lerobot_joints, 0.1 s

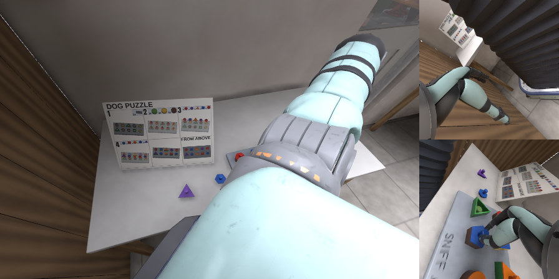R joints -15 98 -83 104 59 51 -26, 35 -494 830, 0 0 -100, 92 40 0, 5, tips 14 27 104, 13 51 105, 5 38 53. L joints -56 59 -10 121 92 -26 -67, 67 329 815, 0 0 -100, -62 79 0, 81, tips 13 10 103, 18 -89 104, 3 -90 105. Torso joints 353. Base. Head -55 52. Camera 48 -62 1475, 33 -50 -80, -82 -57 2
{"right_j1.pos": -15.1, "right_j2.pos": 98.3, "right_j3.pos": -83.2, "right_j4.pos": 103.7, "right_j5.pos": 59.0, "right_j6.pos": 51.3, "right_j7.pos": -26.3, "right_grip.pos": 6, "right_thumb_x.pos": 13.5, "right_thumb_y.pos": 26.6, "right_thumb_z.pos": 104.1, "right_index_x.pos": 13.0, "right_index_y.pos": 51.0, "right_index_z.pos": 104.9, "right_middle_x.pos": 5.3, "right_middle_y.pos": 37.7, "right_middle_z.pos": 52.6, "left_j1.pos": -55.8, "left_j2.pos": 59.0, "left_j3.pos": -9.8, "left_j4.pos": 120.9, "left_j5.pos": 92.2, "left_j6.pos": -26.5, "left_j7.pos": -67.5, "left_grip.pos": 100, "left_thumb_x.pos": 12.7, "left_thumb_y.pos": 10.3, "left_thumb_z.pos": 103.3, "left_index_x.pos": 17.8, "left_index_y.pos": -89.0, "left_index_z.pos": 104.3, "left_middle_x.pos": 3.4, "left_middle_y.pos": -89.5, "left_middle_z.pos": 105.2, "t1.pos": 352.8, "forward.pos": 0.0, "left.pos": 0.0, "turn_left.pos": 0.0, "pan.pos": -54.9, "tilt.pos": 52.1}

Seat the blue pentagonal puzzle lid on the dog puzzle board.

{"right_j1.pos": -15.1, "right_j2.pos": 98.2, "right_j3.pos": -83.1, "right_j4.pos": 103.6, "right_j5.pos": 59.1, "right_j6.pos": 51.2, "right_j7.pos": -26.3, "right_grip.pos": 0, "right_thumb_x.pos": 13.5, "right_thumb_y.pos": 36.6, "right_thumb_z.pos": 101.1, "right_index_x.pos": 14.0, "right_index_y.pos": 42.0, "right_index_z.pos": 101.9, "right_middle_x.pos": 5.2, "right_middle_y.pos": 37.2, "right_middle_z.pos": 53.4, "left_j1.pos": -55.8, "left_j2.pos": 59.0, "left_j3.pos": -9.8, "left_j4.pos": 120.9, "left_j5.pos": 92.2, "left_j6.pos": -26.5, "left_j7.pos": -67.5, "left_grip.pos": 100, "left_thumb_x.pos": 12.7, "left_thumb_y.pos": 10.3, "left_thumb_z.pos": 103.3, "left_index_x.pos": 17.8, "left_index_y.pos": -89.0, "left_index_z.pos": 104.3, "left_middle_x.pos": 3.4, "left_middle_y.pos": -89.5, "left_middle_z.pos": 105.2, "t1.pos": 352.8, "forward.pos": 0.0, "left.pos": 0.0, "turn_left.pos": 0.0, "pan.pos": -54.9, "tilt.pos": 52.0}
